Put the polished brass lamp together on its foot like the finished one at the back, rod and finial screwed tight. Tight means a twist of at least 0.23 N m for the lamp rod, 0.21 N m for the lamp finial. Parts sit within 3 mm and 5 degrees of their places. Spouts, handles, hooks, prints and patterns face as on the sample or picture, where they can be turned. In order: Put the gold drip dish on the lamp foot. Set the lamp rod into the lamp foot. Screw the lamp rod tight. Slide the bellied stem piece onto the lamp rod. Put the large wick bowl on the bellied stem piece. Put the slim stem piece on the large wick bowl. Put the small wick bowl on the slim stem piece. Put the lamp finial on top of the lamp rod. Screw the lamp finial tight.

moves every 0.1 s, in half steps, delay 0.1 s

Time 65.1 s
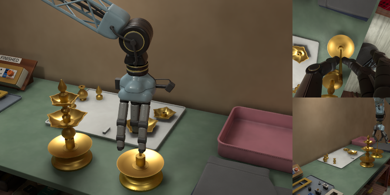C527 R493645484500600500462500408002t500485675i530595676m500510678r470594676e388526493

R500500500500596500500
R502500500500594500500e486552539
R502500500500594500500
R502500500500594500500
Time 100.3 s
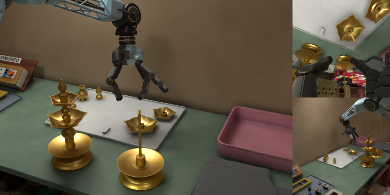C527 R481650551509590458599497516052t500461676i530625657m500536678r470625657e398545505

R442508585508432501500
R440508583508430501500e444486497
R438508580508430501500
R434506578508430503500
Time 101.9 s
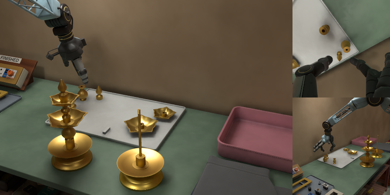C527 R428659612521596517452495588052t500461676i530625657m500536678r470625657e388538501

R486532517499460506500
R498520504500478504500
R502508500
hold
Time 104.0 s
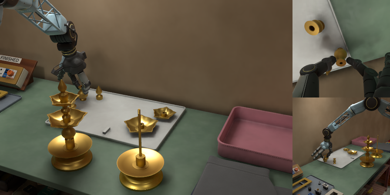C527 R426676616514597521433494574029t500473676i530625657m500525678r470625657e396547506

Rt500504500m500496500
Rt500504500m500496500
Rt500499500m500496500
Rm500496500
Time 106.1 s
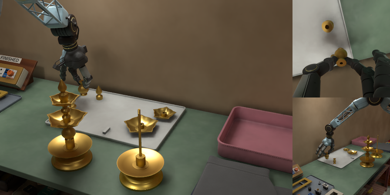C527 R430666610513597523427493568017t500478676i530600675m500518677r470596676e400536499

R545440410498486500500i500499500m500479491
R547444408498488500500t500513495
R547446408498488502500i500499500
R549448406498486502500i500497501
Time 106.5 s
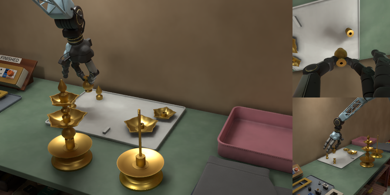C527 R438654592511597524421494561016t500478675i530598675m500518677r470595676e406520485

R549448406498486500500
R549450404498486500500
R547450406500488500500
R549452406500488502500
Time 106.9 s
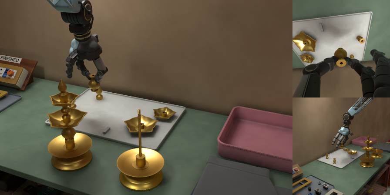C527 R448644573508597524415494552016t500478675i530596676m500518677r470595676e414507468

R549452404498488502500e518458421
R549454404498486500500e511462423
R549454404498486500500e509464423
R549454404498486500500e509466423
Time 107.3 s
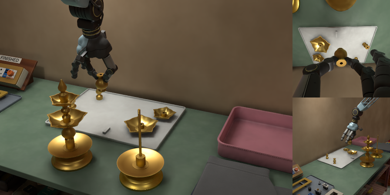C527 R458634554506597525411494544016t500478675i530596676m500518677r470595676e418498451

R551456404498486500500e505470424
R549456404500486500500e499474428
R549458404500488502500
R550458402498488502500
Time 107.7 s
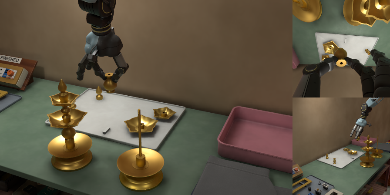C527 R469625532503597526406494534016t500478675i530595676m500518677r470595676e419490432

R552460402498486500500
R550460402498486500500
R552462402500488500500
R552466402500488500500
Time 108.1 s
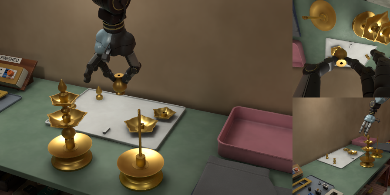C527 R478618514501597525404494526016t500478675i530595676m500518677r470595676e417487422

R552470400498486500500
R549476408498486500500
R542488420498488500500
R532500439498490500500
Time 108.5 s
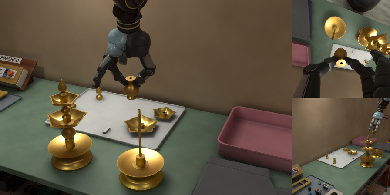C527 R490612493498597525401494515016t500478675i530595676m500518677r470595676e415485412

R520506460498492500500
R512506479500494500500
hold
hold
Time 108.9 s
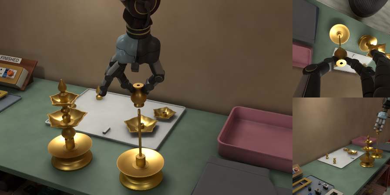C527 R493613486496597525401494510016t500478675i530595676m500518677r470595676e416485411

hold
hold
hold
R500498498
R498500498498500500500
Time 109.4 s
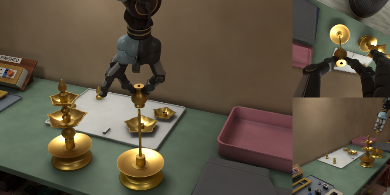C527 R494613485496597525401494510016t500478675i530595676m500518677r470595676e416485411

R498502498
R498502498
R498502496498500502500
R498504496
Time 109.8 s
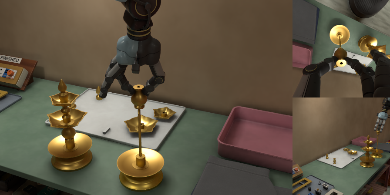C527 R493614485496597524401494510016t500478675i530595676m500518677r470595676e416485412

R500508500
R500510500
R500510500
R498510500
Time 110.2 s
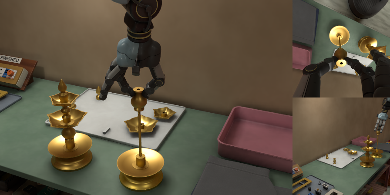C527 R493616485496597523401493510016t500478675i530595676m500518677r470595676e418486412

R498510500
R498508498
R500508498
hold
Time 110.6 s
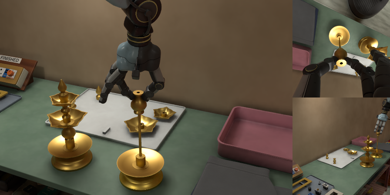C527 R493618485496597523401493510016t500478675i530595676m500518677r470595676e419486413

hold
hold
R500510500
R500528500
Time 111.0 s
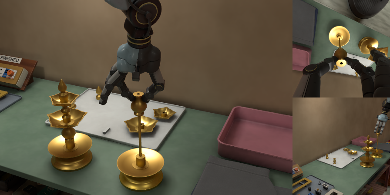C527 R493619485496597523401493510016t500478675i530595676m500518677r470595676e419486413

R500554500
R500570498
R500582498
R500584498
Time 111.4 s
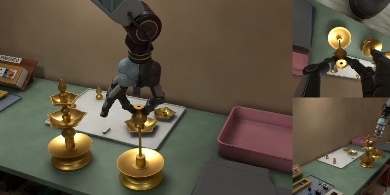C527 R493631485496597523401493510016t500478675i530595676m500518677r470595676e425488415

R500584498e554526527
R500584498e554528527
R500574500e550528525
R500562498e543524516
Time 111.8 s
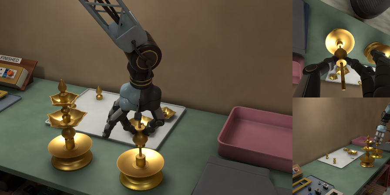C527 R493651485495597523401493510016t500479675i530595676m500518677r470595676e439495422

R500538498i500499500m500480492e527516511
R500520498e516510506
Re504504502
R500500500
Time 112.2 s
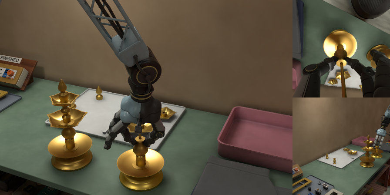C527 R493657485495597523401493510016t500479675i530594676m500518677r470595676e443498424

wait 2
R500500500t500509497m500484494
Rt500494504i500499501m500505503r500498501
Rt500461508i500498501m500538507r500497501
Rt500438504i500497502m500559505r500496502
Rt500444499i500497502m500552500r500497501
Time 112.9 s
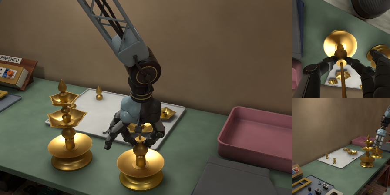C527 R493657485496597523401493510035t500470680i530594677m500528682r470593677e443498424

Rt500461493i500498501m500529496
Rt500480493m500521493
Rt500488495i500499500m500514495
Rt500492497
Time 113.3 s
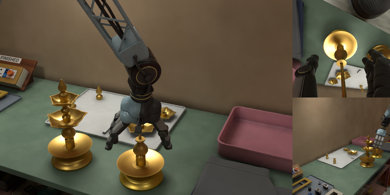C527 R493657485496597523401493510144t500414679i530591678m500581681r470590678e443498424

R501492506t500498499i500499500m500502499r500499500
R502480518498502500500t500503502i500498501m500498501r500497501
R503466536494504499500t500501500i500499500m500499500r500499500
R503456557492506499500t500502500i500499500m500499500r500499500
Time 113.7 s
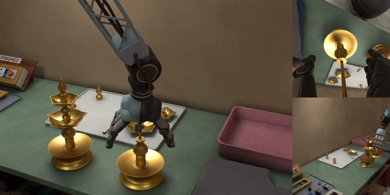C527 R494654487496597522401493511152t500409677i530589679m500589679r470589678e440497426

R503458579492506497500t500507502i500496501m500496501r500496501
R501468595492506497500t500499499i500500499m500500499r500499500
R498484606492506499500t500501500i500499500m500499500r500499500
R498502610490506499500t500505502i500498501m500497501r500497501
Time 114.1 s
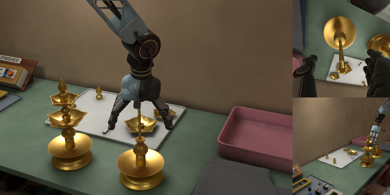C527 R494647503498599517401495516151t500412677i530587679m500586679r470586679e436498436

R496518608490506499500t500498499i500501500m500501500r500501500e502538589
R492532606492506499500i500501499r500502499e501544591
R490540602494508499500t500496498i500501499r500502499
R490546600492508497500
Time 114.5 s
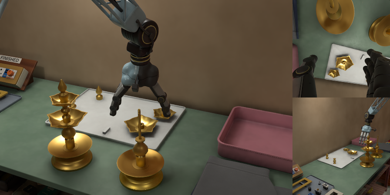C527 R493650523499599511402496520151t500412677i530587679m500586679r470587679e437505450

R491550598492506497500
R489554597492506499500
R492556588494506499500
R493558576494506499500
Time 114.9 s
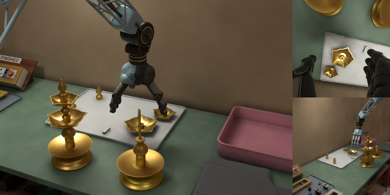C527 R491660543500600505403498525152t500410676i530587678m500587678r470587678e438517468

R493554554494504499500
R497546530496504500500
R499530512498502498500
hold
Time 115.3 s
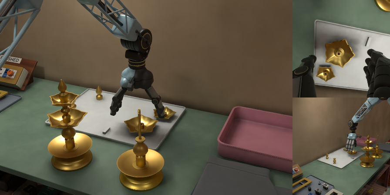C527 R490671555500600500404500528152t500410676i530587678m500587678r470587678e439530481

R500502500
hold
hold
hold
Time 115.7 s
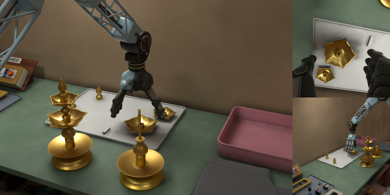C527 R490673555500600500404501529152t500410676i530587678m500587678r470587678e438531482

R502508498t500502500i500498500m500499500r500498500
R504518498t500505500i500495500m500496500r500495500e501512508
R504532498e505520515
R504538500500502500500t500504500i500496500m500496500r500496500e507522515
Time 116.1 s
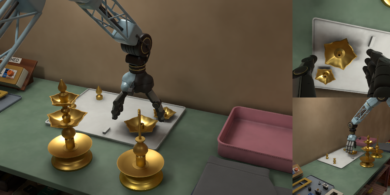C527 R490676555500600500404500529146t500414676i530583678m500584679r470583678e439533483

R502540498t500503500i500496500m500497500r500496500e511522513
R502536498t500503500i500496500m500497500r500496500e509520511
R500524500i500496500m500497500r500496500e505514507
R500514500t500503499i500496499m500497499r500496499e504508504
